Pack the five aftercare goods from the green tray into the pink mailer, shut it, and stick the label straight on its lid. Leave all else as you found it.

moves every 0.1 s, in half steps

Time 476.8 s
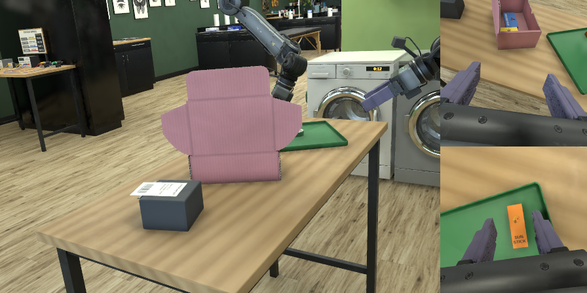C517 R533599639450586505509500600054e514493679 L587562522421554528536504593094e706485516

R486558501500500498465
R490540500
R494524501500500500500
hold
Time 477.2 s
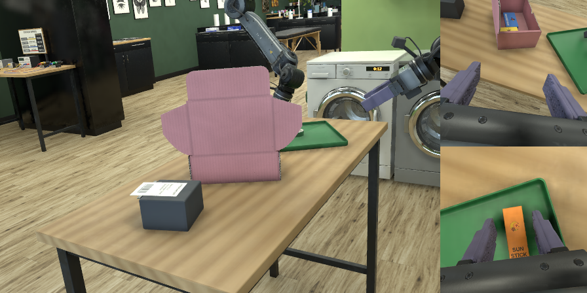C517 R530609640450587505509500600054e518496681 L587562522421554528536504593094e706485516

hold
hold
hold
hold
hold
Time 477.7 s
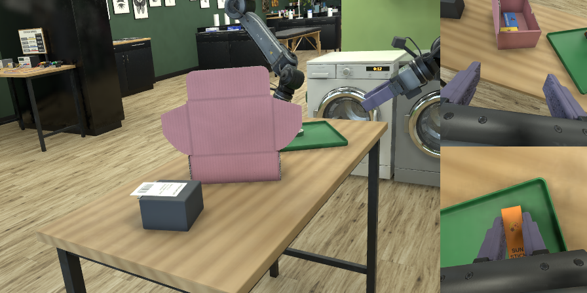C517 R530609640450587505509500600027e518496681 L587562522421554528536504593094e706485516

R500460498500500500490
R497422495
R484422477
R475440453
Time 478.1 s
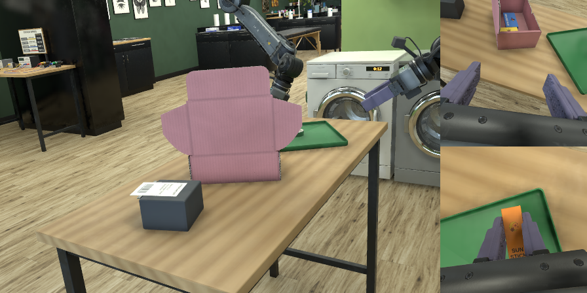C517 R529597637450587504509500600027e513489682 L586562522421554528536504593094e706485516

R469460427
R460476415e523514519
R454482406
R445480398
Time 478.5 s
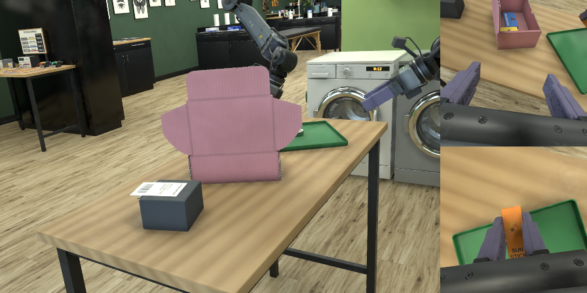C517 R522590622450586505509500600027e517492685 L587562522421554528536504593094e706485516

R447480395
R444480392
R442482390
R444486390
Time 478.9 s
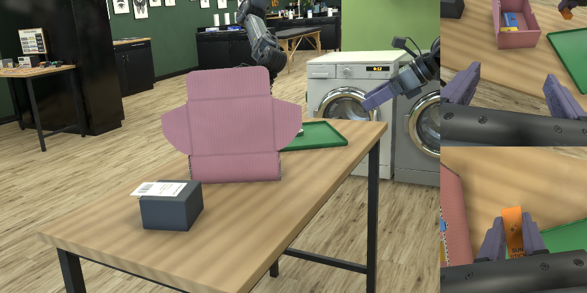C517 R509586596450587505509499600027e528507678 L586562522421554528536504593094e706485516

R444488390
R444492390498498500500
R446494391
R446496391
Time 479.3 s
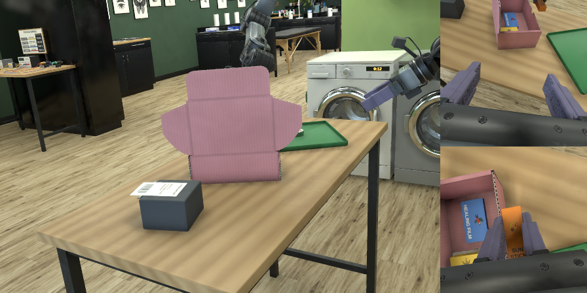C517 R496585572450587504508500600027e530513656 L586562522421554528536505593094e706485516

R446496389
R448496391
R461496421
R484496467
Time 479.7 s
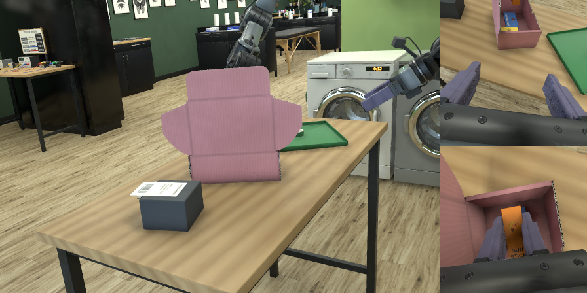C517 R486584549450587504508500600027e529511633 L586562521421554528536505593094e706485516

hold
hold
R500508500
R498540500
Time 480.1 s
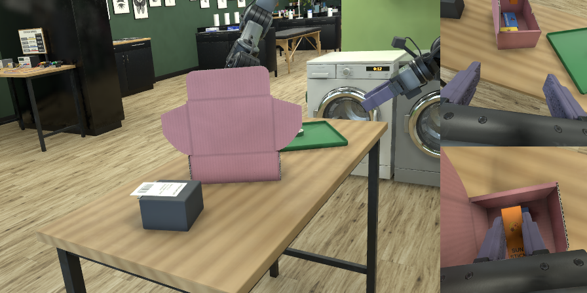C517 R485584549450587504508500600027e529511632 L587562522421554528536504593094e706485516

R500576502
R500590502e520502462
R500586500500500500513e525502457
R502558500
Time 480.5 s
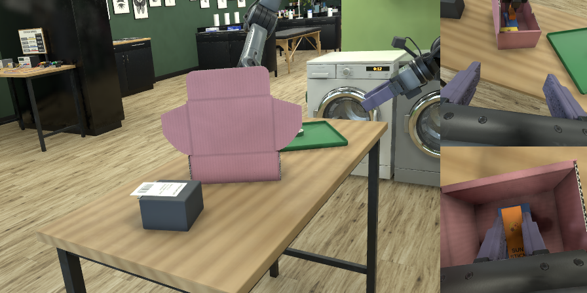C517 R485600550450587504508500600027e532511624 L587562522421554528536504593094e706485516

R500526500
R498508500
hold
hold
hold
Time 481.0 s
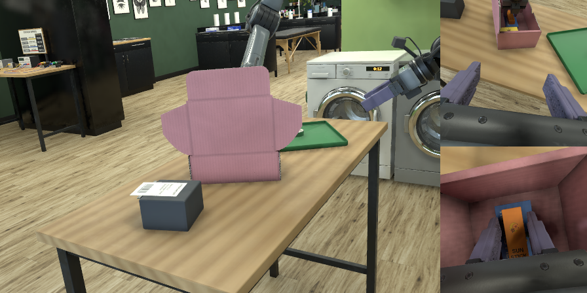C517 R485606549450587504508500600040e533511622 L587562522421554528536504593094e706485516

hold
R500458500
R500414500
R499400504
